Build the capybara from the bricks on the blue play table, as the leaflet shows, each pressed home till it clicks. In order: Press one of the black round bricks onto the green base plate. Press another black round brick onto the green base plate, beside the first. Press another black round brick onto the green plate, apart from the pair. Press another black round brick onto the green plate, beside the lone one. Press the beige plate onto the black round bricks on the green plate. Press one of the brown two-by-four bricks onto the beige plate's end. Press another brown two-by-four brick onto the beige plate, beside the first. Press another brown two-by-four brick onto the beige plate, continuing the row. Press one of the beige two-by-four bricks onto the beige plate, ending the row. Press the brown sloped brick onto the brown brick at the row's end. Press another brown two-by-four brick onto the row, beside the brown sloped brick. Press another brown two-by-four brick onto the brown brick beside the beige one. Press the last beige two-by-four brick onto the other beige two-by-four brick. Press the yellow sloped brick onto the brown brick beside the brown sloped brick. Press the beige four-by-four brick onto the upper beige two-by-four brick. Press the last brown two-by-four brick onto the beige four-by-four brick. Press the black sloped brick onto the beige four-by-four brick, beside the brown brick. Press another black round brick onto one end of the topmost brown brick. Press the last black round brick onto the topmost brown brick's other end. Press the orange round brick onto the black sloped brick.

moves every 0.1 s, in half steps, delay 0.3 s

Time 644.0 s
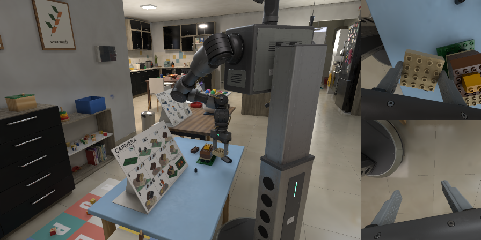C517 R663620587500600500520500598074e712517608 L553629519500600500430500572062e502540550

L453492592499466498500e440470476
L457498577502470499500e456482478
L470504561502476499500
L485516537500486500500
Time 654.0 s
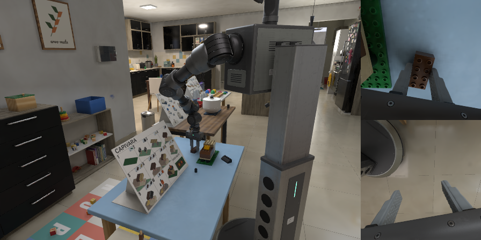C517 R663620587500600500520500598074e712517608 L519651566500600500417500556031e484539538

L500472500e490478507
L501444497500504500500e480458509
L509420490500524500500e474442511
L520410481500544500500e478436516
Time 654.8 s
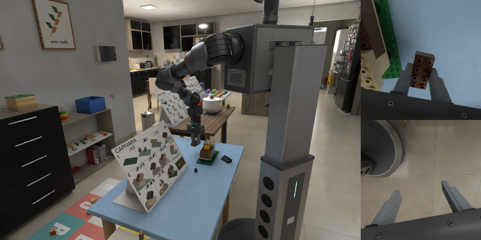C517 R663620587500600500520500598074e712517608 L522633563500600501431499572030e478524542

L540484467500572500500e523490523
L544498466500570500500e530502524
L541500469500564500500e532504523
L537494471498560501500e529502522
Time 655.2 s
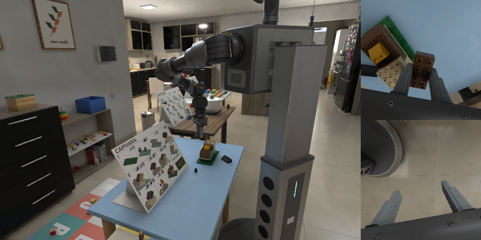C517 R663620587500600500520500598074e712517608 L529622556500600500475500597030e481518546

L533492475498552501500e517514510
L527494477500544500500e512522502
L516512487500526500500
L507526495500510500500
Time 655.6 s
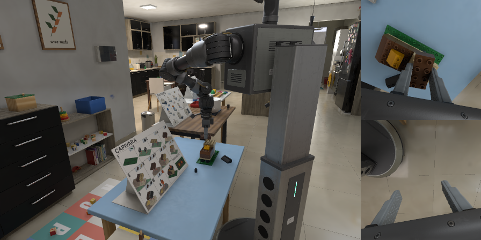C517 R663620587500600500520500598074e712517608 L538621549500600500521500598030e487519550

L501522497
hold
hold
L500500500
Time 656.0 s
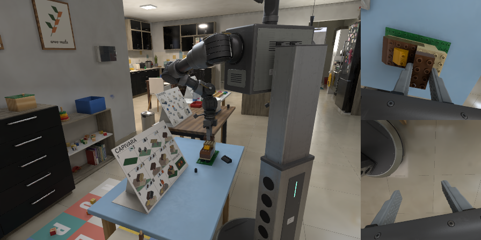C517 R663620587500600500520500598074e712517608 L541624547500600500537500593030e488524550

L500502500
L501508502
L499516503
L498516501
L500512500502500499500
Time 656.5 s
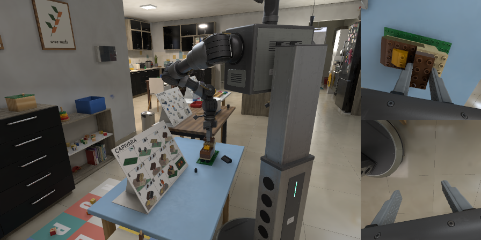C517 R663620587500600500520500598074e712517608 L541625547500600500537500593030e488525549

L500512500
L500514500
L500518500
L500522500
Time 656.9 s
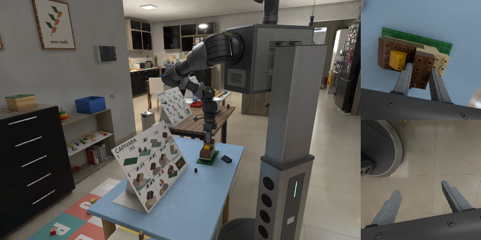C517 R663620587500600500520500598074e712516608 L541628547500600501537499593030e488526548

L500522500
L500522500
hold
hold
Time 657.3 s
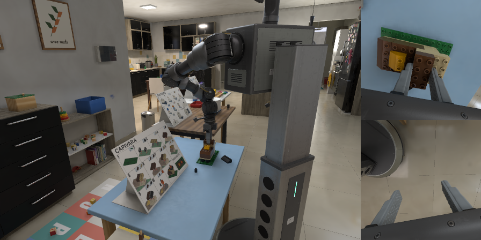C517 R663620587500600500520500598074e712517608 L541629547500600500537500593030e488527548

L500512500
L500504500
L500502500
hold
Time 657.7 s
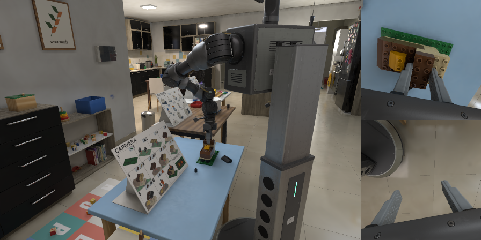C517 R663621587500600500520500598074e712517608 L541629547500600500537500593030e488527548

hold
L500502500500500500512
hold
hold
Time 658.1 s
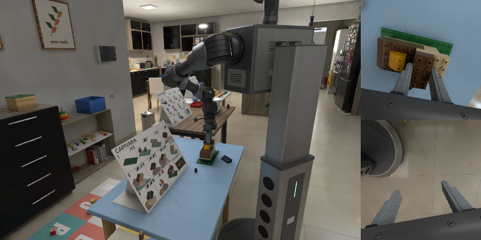C517 R663620587500600500520500598074e712517608 L541629547500600500537500593030e488527548

hold
L499488498
L499466498
L507454497500496500500
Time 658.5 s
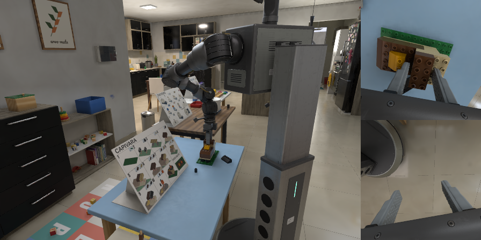C517 R663620587500600500520500598074e712517608 L541629547500600500537500593042e488527548

L519460489500488500500
L540478476498478501540e536496528
L561498465500466500540e562518532
L568516460500454500540
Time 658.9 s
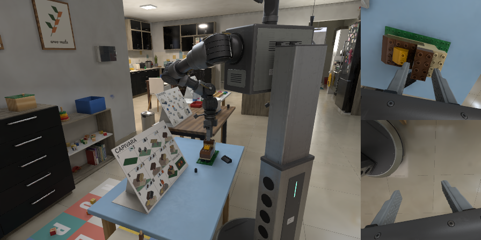C517 R663620587500600500520500598074e712517608 L542621546500600501533499594042e489523551

L564534462500446500529
L553548466500442500500
L541560469500442500500
L535558474499446498500
